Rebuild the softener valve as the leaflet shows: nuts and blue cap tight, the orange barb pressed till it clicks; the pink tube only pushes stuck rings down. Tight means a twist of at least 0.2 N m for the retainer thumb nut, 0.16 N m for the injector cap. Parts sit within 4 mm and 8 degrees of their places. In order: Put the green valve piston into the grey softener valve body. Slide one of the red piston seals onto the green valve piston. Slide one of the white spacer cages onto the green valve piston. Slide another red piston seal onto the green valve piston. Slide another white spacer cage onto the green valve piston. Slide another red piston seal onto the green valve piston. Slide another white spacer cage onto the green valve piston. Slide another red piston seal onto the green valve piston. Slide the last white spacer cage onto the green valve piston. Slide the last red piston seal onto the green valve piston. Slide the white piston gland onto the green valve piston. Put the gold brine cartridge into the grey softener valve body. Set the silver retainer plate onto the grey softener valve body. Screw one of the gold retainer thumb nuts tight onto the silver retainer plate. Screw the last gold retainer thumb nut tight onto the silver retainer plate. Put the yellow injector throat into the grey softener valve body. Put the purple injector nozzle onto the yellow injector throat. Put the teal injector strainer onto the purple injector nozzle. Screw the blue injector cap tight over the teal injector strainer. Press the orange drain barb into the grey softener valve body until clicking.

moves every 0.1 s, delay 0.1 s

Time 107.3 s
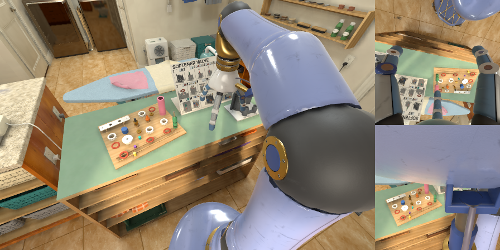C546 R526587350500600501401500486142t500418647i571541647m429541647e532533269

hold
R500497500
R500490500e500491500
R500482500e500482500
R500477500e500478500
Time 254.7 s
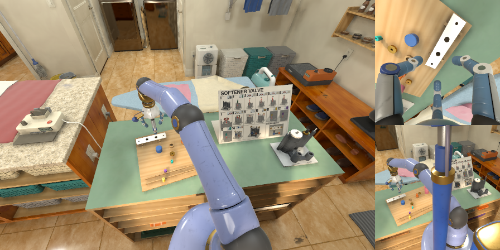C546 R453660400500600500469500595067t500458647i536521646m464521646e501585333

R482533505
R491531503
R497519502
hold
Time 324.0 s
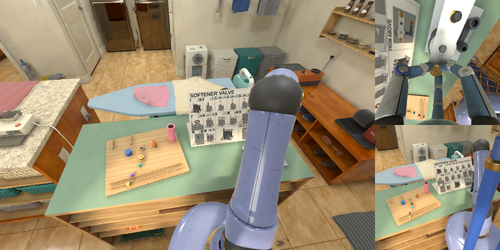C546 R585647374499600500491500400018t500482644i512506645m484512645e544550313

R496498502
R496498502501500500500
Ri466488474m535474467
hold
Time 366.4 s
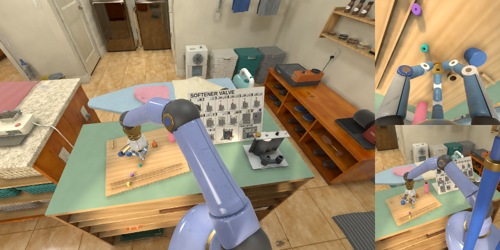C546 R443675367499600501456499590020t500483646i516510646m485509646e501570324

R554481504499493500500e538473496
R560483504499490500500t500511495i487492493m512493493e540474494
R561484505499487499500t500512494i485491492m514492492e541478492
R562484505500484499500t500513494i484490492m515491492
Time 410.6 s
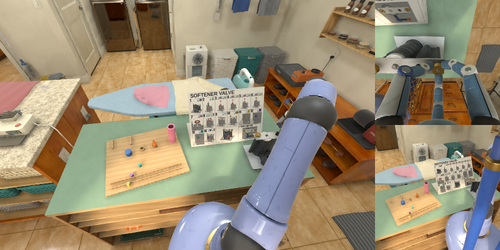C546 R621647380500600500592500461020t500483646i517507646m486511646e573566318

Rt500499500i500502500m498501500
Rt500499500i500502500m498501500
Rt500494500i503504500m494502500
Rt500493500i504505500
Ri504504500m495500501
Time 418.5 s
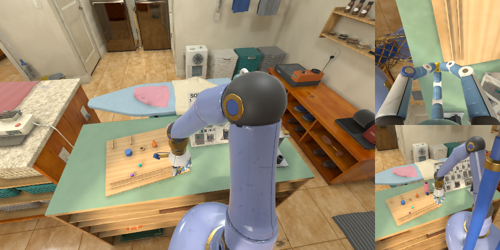C546 R499666342500600501540500592009t500488646i512507646m490506646e532541298

R561493511500493500500
R562493511500493500500
R563494511500493499500
R562494511500493499500
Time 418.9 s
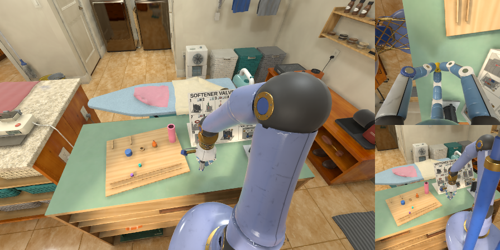C546 R522663346499600501531500595009t500488646i512507646m490506646e540539295

R561494511500493499500e524502497
R562493511500493499500e525504499
R563493512500494499500e525505500
R562494512500495499500
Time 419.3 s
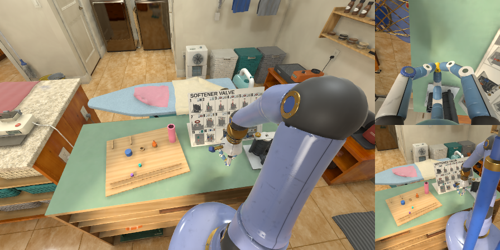C546 R553660351499600501520500598009t500488646i512507646m490506646e553541293

R562494512500495499500
R562494512500496499500
R561494512501497499500
R557496511
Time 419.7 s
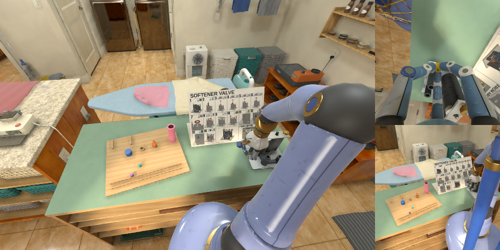C546 R576658355499600500514500599009t500488646i512507646m490506646e561544294

R550500509500499499500
R536507506
R520512504
R508509502
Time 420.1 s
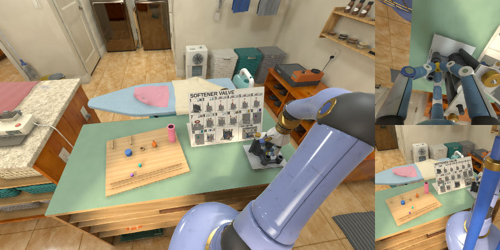C546 R599659359499600500512500599009t500488646i512507646m490506646e572551298

Rt500505498i493497497m507495497
R500500500
hold
R500501500501500500500m507496496
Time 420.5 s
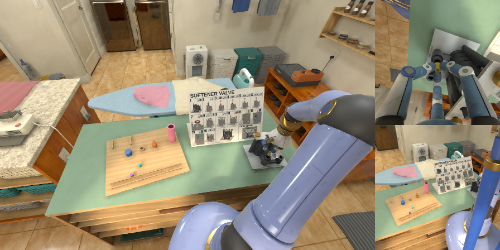C546 R600660359500600500512500599010t500487646i512507646m489506646e573551299

R500506499502500499500
R499511498504500499500
R499512499
R500510499
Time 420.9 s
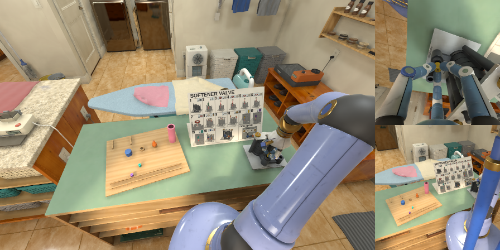C546 R600664359501600504512496599010t500487646i512507646m489506646e573551298

R500506500t500506497m508495495
hold
hold
Rt500505498i494497497m506497497
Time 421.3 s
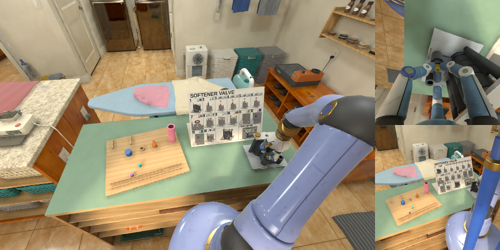C546 R600666359501600504512496599009t500488646i512507646m489506646e574552299

Rt500501499i498499499m502499499
Rt500499500i501500500m499500500
Rt500498500i501501500m499500500
Rt500498500i502501500m498501500
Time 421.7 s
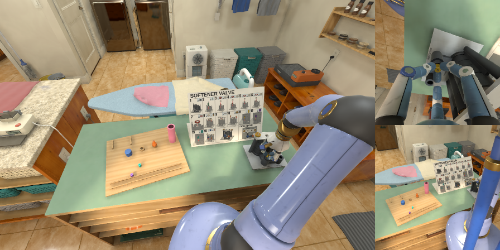C546 R600666359501600504512496599012t500486646i513507646m488506646e574552299

Rt500498500i502501500m498501500
Rt500495500i505503500m495503500
Rt500494500m494504500
hold
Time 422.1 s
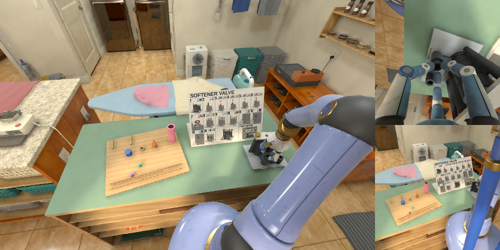C546 R600666359501600504512496599019t500483646i516509646m485508646e574552299

Rt500497500i502501500
R500498500
R500487500
R499475500
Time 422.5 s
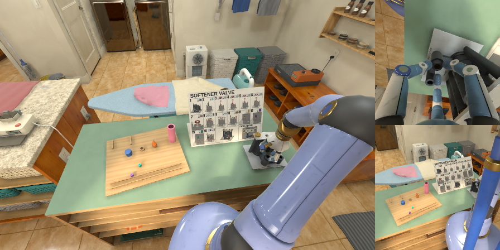C546 R600665359501600504512496599027t500479646i518511646m481510646e573551298

R492475499
R482483498e489490491
R466492497499499500500e485490493
R453498495
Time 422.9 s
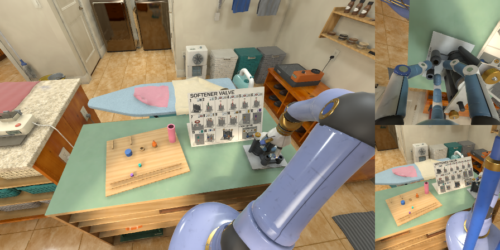C546 R596657359501600505512495599027t500479646i518511646m481511646e569547295

R443502494499498500500
R439504493498497500500
R438505493497496500500
R438506494497495500500
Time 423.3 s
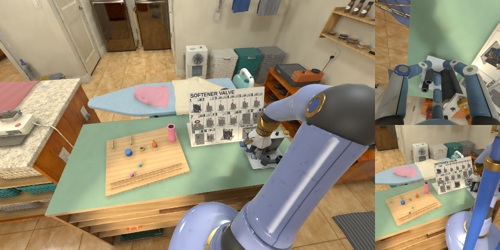C546 R573657356502600503509497600027t500479646i518511646m481511646e558542293

R438506493497494500500
R439505493497494500500
R438505494497494500500
R438506494497494501500
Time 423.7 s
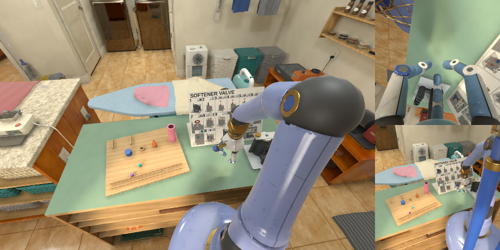C546 R542660353503600499500501600027t500479646i518511646m481511646e546541296

R439506494496493501500e487505516
R438505494496493500500e486508519
R438506494496493500500
R438506494496493501500
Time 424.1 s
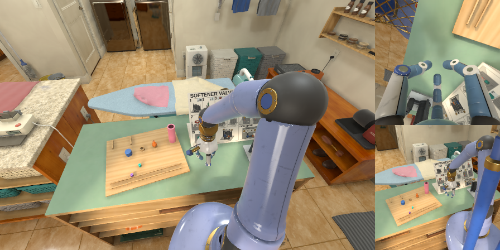C546 R519662350504600494491506599027t500479646i518511646m481511646e541543302

R437506494497493501500
R438505495497493501500
R437505494497494501500
R438506494497494501500
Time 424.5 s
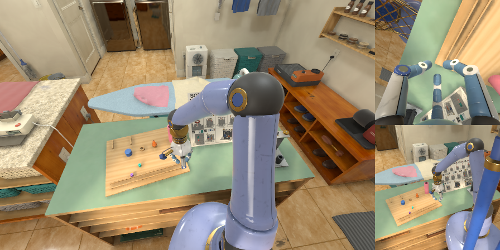C546 R488665347505599489480512597027t500479646i518511646m481511646e527550313

R438506494497495501500
R437506494498496501500e468523518
R438506494499496501500
R439506494499496501500
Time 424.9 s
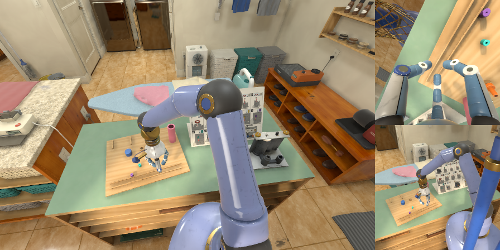C546 R461667344506599485473516595027t500479646i518511646m481511646e512560321

R442507495
R447510495500499501500
R463514497
R479516498
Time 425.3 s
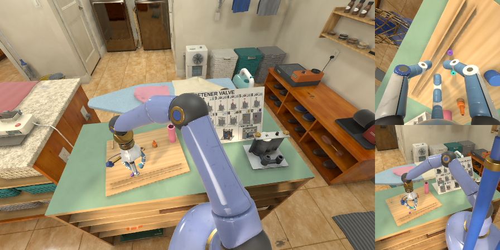C546 R437671342506598483469518594027t500479646i518511646m481511646e497571323

R492511500
hold
R500500500500500501500
hold
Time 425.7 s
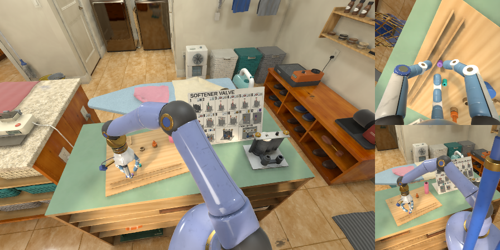C546 R433675342506598484469517594027t500479646i518511646m481511646e495574323

hold
R501505498
R502511496
R501512496
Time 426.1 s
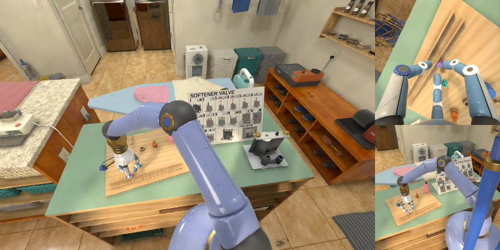C546 R434677341505598483469517594027t500479646i518511646m481511646e495574324

R501510498
R501506499
R500502500
hold
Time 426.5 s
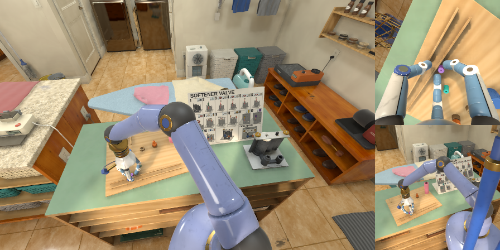C546 R434680340505598484469517594027t500479646i518511646m481511646e494575324

hold
Rt500503500i498499500m502499500
Rt500505500i496498500m504498500
hold
Rt500505500i496498500m504498500
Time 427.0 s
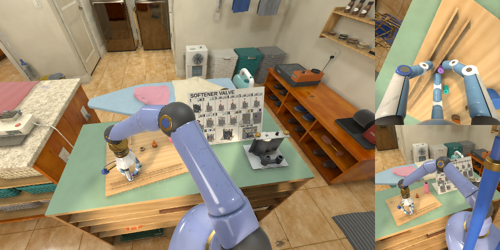C546 R434680340505598484469517594020t500483647i516509647m484509646e494575324

Rt500501499i498499499m502499499
Rt500504498i494497497m506497497
Rt500501500i499500500m501500500
Rt500503499i496498498m504498498
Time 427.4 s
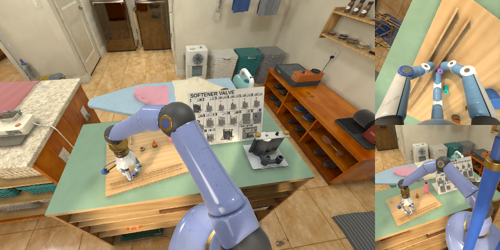C546 R434680340505598484469517594014t500486645i513507645m486507645e494575324

Rt500505499i492496497m508496497
Rt500507497i490494495m510494495
hold
hold
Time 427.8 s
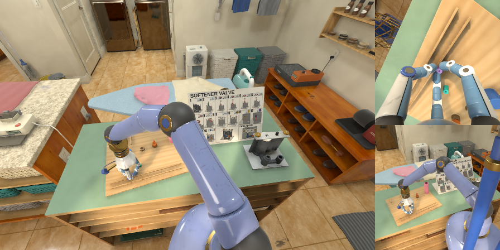C546 R434680340505599484469517594008t500491644i513505645m487505645e494575324

Rt500493503i500503502m500503502
Rt500492504
Rt500492504i500504502m501503502
Rt500498501m502502501
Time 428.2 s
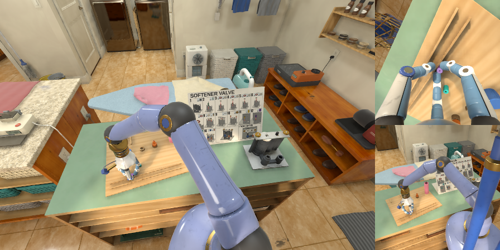C546 R434680340505598484469517594016t500484647i514508647m486508647e494575324

Rm502501500
Rt500502499
Ri498500499m502500499
R500497500
R501492500m503500499
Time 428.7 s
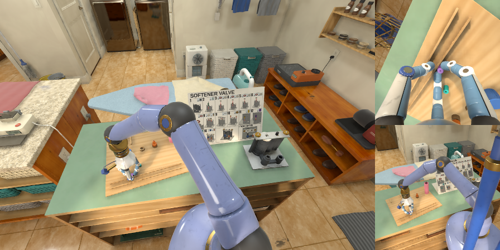C546 R434680340505598484469517594015t500485647i514508648m486508648e494575324

R507487501m503499498
R519484502i497499499
R535483504e530478500
R552486506
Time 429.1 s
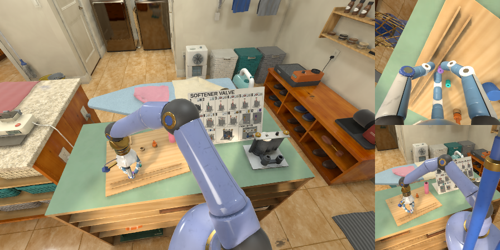C546 R439675341505599484469517594015t500485647i514508647m487508647e501568323

R563489507499500500500i497499498
R566490507m503499499
R566491507499501499500i496499498
R567491507499501498500
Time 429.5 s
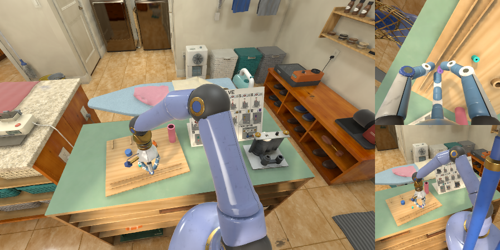C546 R462670343504599484469517594014t500485647i513508647m487508647e515559321

R568491507499501498500
R567491507499501498500e536486487
R567492507499501498500m504499498
R567492507498501498500i496499499
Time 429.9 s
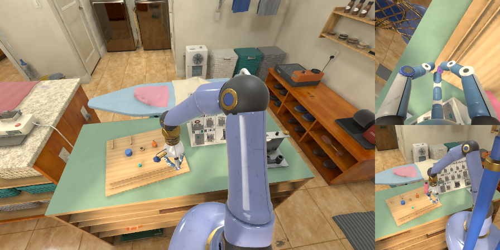C546 R491667346506598483471518594014t500485647i513508646m486508647e531551315

R567491507
R566491508499501498500
R567492507m504499499
R567492507499501498500
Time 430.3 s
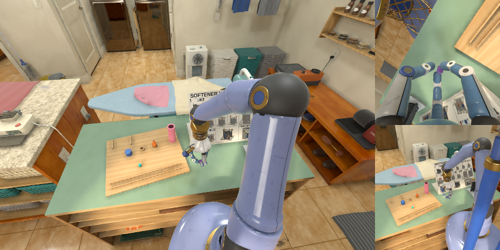C546 R520663349507598482473519594014t500485647i513507647m487507646e544547308

R567492508499502498500
R566491508m505499498e523501492
R565492507500501498500e523503493
R566492508i495499498
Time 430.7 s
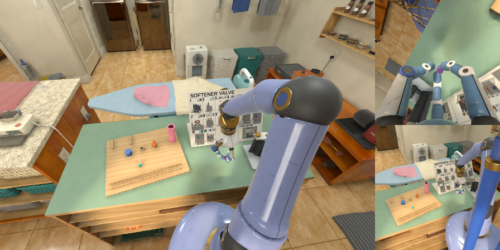C546 R552659353508598481475521595014t500485647i513507647m487507647e556546303

R567492508500501498500m505500498
R567492508
R564495507
R561500507
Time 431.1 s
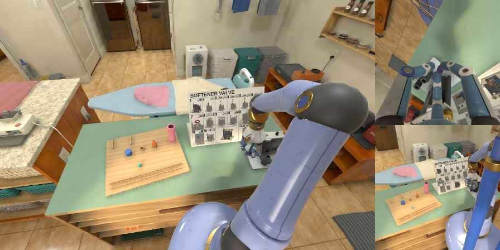C546 R578656356509598480476521595014t500485647i513507647m487507647e563548302

R551508506
R532517504
R516518503500500498500e513512507
R505511502
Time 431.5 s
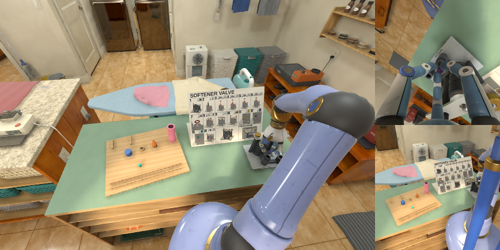C546 R599659358509598480476522595014t500485647i513507647m487507647e572554305

Ri494500498
hold
hold
hold
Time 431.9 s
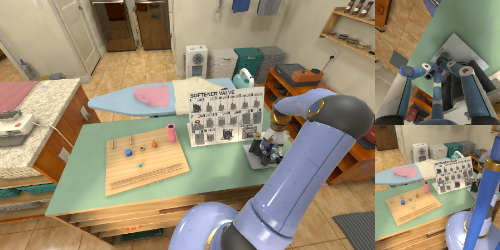C546 R600662358510597480477522595014t500485647i513508647m487507647e574556306

R501503499502500505500i494499497
R501507498504501508500m506500498
R501509498503501506500
R499508499501500503500
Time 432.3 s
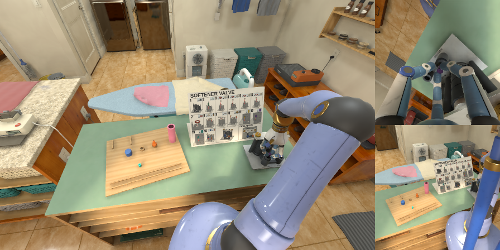C546 R600663358505598483476518595014t500485647i513507646m487507647e576557304

R499505500
hold
hold
Ri494499498
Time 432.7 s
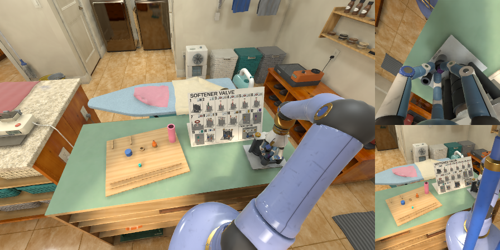C546 R600665358502599483476517596014t500485647i513507646m487507646e578558304

Rt500494500i500502499m500503499
Rt500493500i502503499m498504499
Rt500494500i502504498m497504499
Ri502503499m497504500
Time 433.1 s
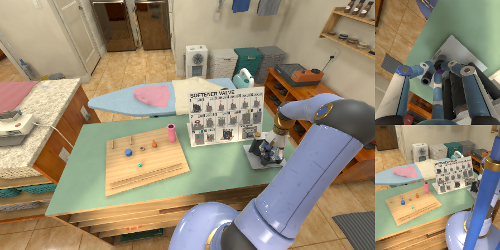C546 R600666358502599483476517596020t500480647i514509646m486509646e578558304

Ri503502500m497502500
Ri503500501m497500501
R500492500i503500502
R500478500i502499501
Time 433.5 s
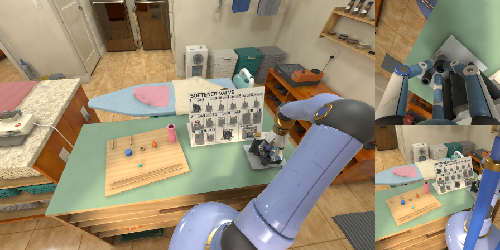C546 R600665357502599483476517596026t500479647i517511645m483511646e578558304

R495470500
R485473500
R469482500
R452491499500500500500
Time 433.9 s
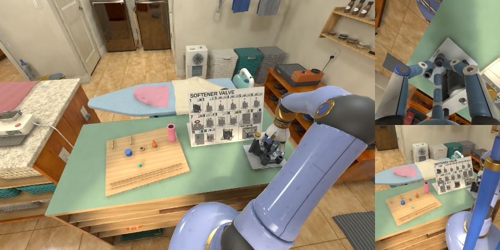C546 R593654358502599484476516596027t500479647i519510646m482511646e571551300

R441498499
R436503499501500500500
R436507499502500501500
R436508499502500501500e482494502
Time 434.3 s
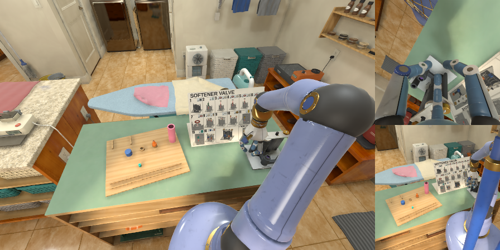C546 R567655357503599486475515596027t500479647i519510646m482511646e560546300

R435507499502500501500
R436507499502500501500
R436508499502500502500
R436508500503500502500
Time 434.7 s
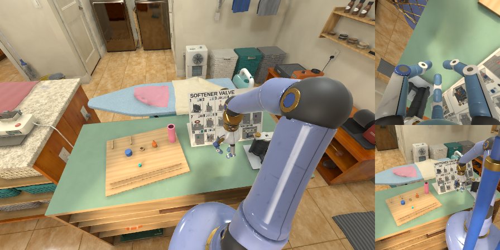C546 R539658357502599489475512596027t500479647i519510646m482511646e552545303

R436507499503500501500
R436507499503499501500
R435508499503499501500
R435508500503500501500e477508516
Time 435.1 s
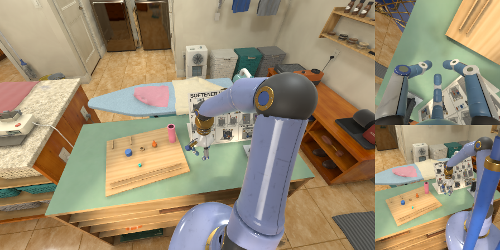C546 R514661357502600492475508596027t500479647i519510646m482511646e544545306

R435507500503500501500
R437507499503500502500
R436508499503500502500
R435508500503500501500
